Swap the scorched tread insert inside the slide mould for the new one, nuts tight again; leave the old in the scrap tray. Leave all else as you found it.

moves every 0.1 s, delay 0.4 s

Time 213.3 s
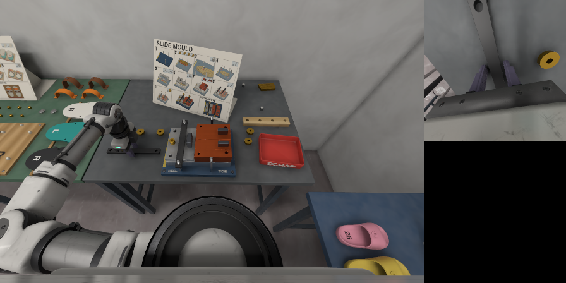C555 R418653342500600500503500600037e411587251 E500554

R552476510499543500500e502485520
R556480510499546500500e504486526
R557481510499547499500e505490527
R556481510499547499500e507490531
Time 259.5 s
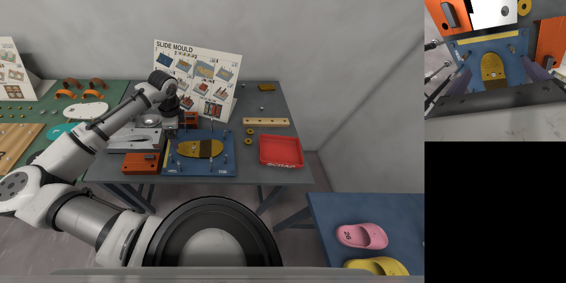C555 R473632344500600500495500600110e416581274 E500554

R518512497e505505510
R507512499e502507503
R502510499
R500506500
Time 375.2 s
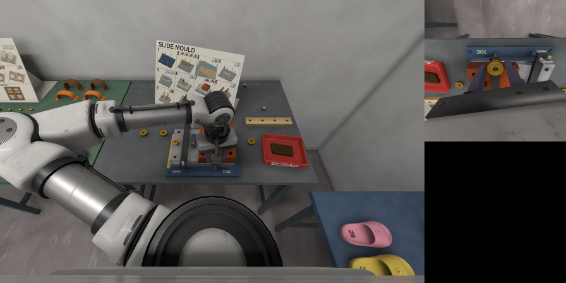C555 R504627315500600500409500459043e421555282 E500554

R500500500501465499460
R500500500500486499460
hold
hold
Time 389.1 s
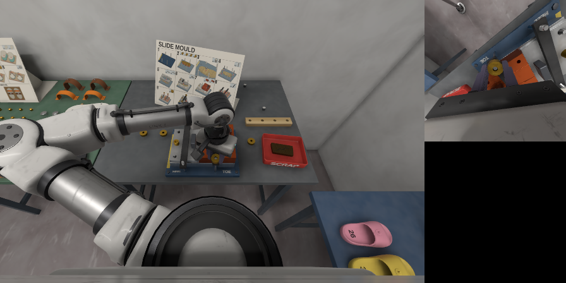C555 R504628315500600500420500560031e420562282 E500554

R500501500500562501500e500508502
R500501499500561501500
R500501499500561501500e500505501
R500501499500562501500
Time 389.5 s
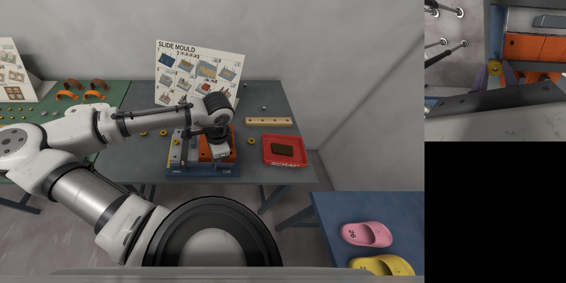C555 R504628315500600500496500600031e419565282 E500554

R500501499499562501500
R500501499499562501500e502504503
R500501499500562501500
R500501499500561501500
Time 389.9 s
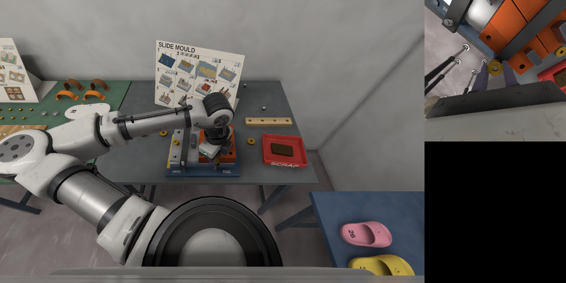C555 R504628315501600500574499567031e419569282 E500554

R500501499500557501500e500503501
R500501499500537501500
R500501499500515501500
R500500499500503501500
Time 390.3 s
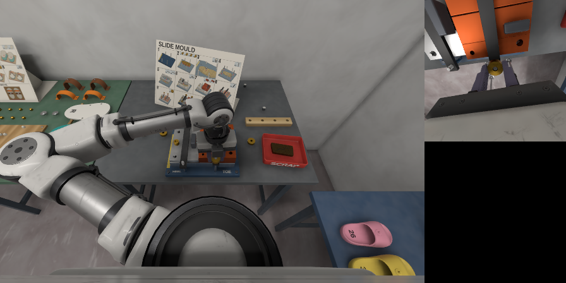C555 R504628315501600500599499485031e419571282 E500554

hold
R500500499500500501514
hold
hold
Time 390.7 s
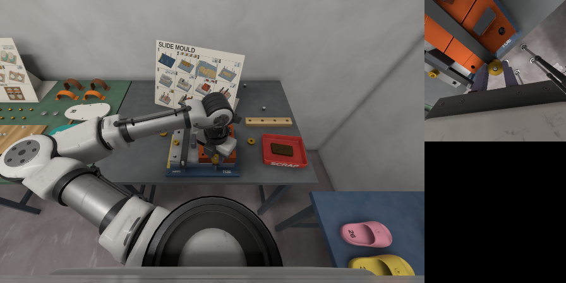C555 R504628315501600500583499444031e419572282 E500554

hold
R500500500500500501500
hold
hold
hold
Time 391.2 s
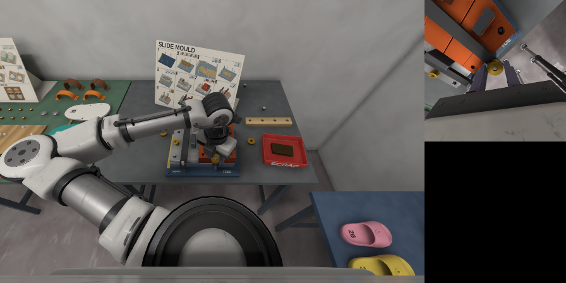C555 R504628315501600500583499444045e419572283 E500554

R500490501500499500500
R502481502500497500503
R509481508500488500500
R517488516500477500500
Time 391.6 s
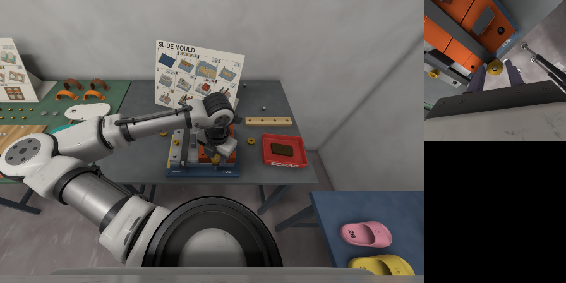C555 R504628315500600500583500444045e419571283 E500554

R527494526500463500500e523484535
R536498533500451500500e531484543
R541500537501444500500e537485545
R542500539501442500500e539489542
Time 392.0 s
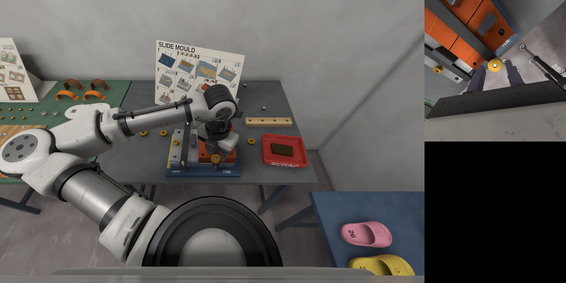C555 R507622317500600500589500454046e423568288 E500554

R543500540501441499500e541490538
R543501539501441499500e542490534
R540504537501444500500e542493530
R535510533501450500500e538499525
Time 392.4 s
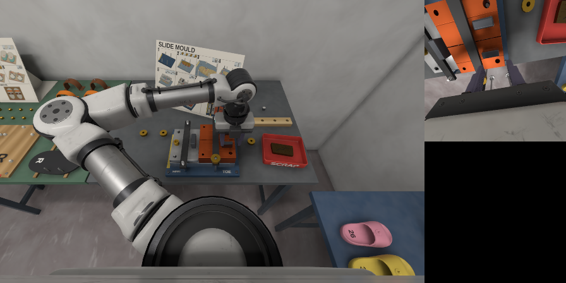C555 R522621331500600500597501522048e437561306 E500554

R526526525501463499500e529510519
R517540517501475499500e518517513
R508545508501487500500e509521508
R503541503e505520505
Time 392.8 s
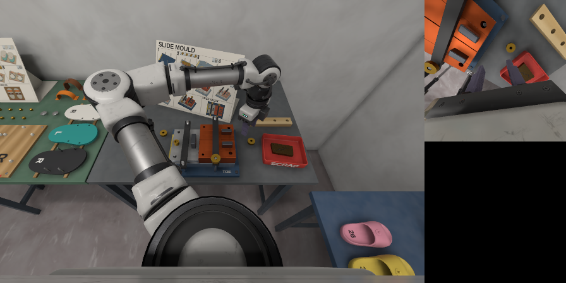C555 R539622346499600499550501586048e455559319 E500554

R500529500e501515502
R499517500500500499500e498510500
R499509500e499506500
R500505500
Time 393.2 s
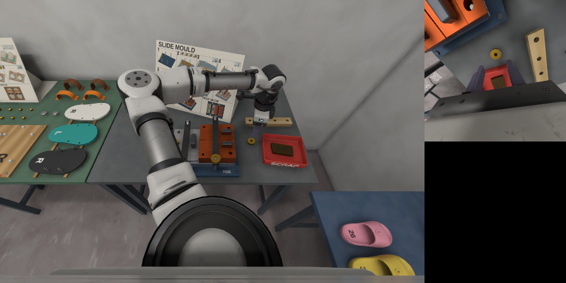C555 R546637352499600500521500598048e461566323 E500554

hold
hold
hold
R500507500500498500500
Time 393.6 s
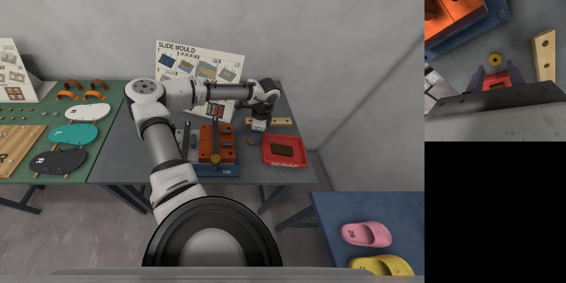C555 R546645352500600500521500598048e461570323 E500554

R500515500500495500500
R500520499
R500520499500497500500
R500516500
R501511500e503503502
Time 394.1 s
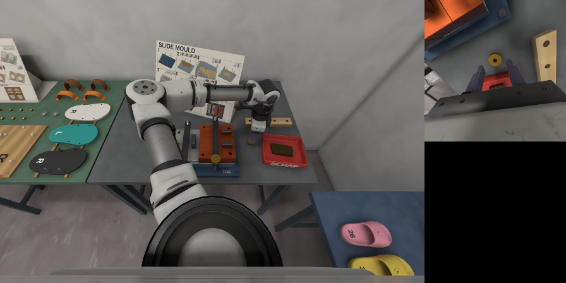C555 R546647352500600500519500598048e461572323 E500554

R500506500
R500502500
hold
R500499500500500500460
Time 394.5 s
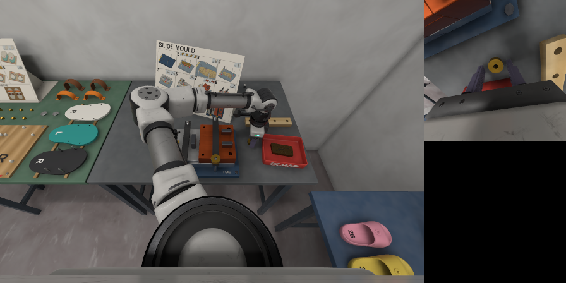C555 R546654352500600500515500599048e462575324 E500554

R500500500500500500460
R500500500500500500460
R500500500500500500461
hold
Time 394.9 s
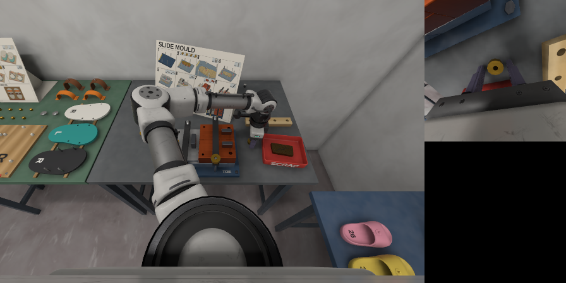C555 R546655352500600500515500599048e462575324 E500554

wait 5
R500489500
R499475500500499500500
R497458501500493500500e496477497
R494446502500485500500e492470494
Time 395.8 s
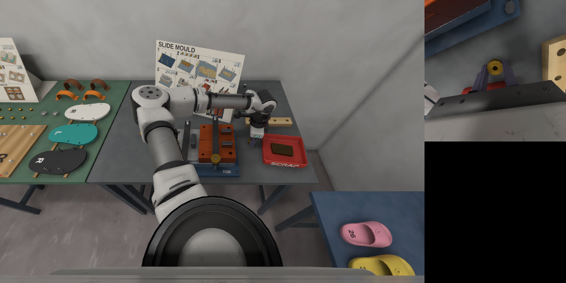C555 R546655352500600500515500599031e462575324 E500554

R488443503500471500500e489469491
R482449505500457500500e488471489
R478464506500447500500e485476487
R477477507500443500500e486479487
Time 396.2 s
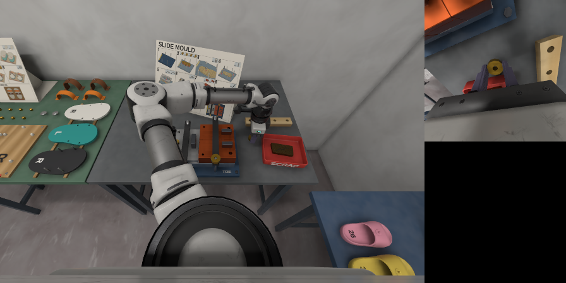C555 R545642352500600500508500600031e460566322 E500554

R476485507500442500500e486483487
R475487508500442500500e487484487
R475489507500442499500e487485486
R476489507500441499500e488484486
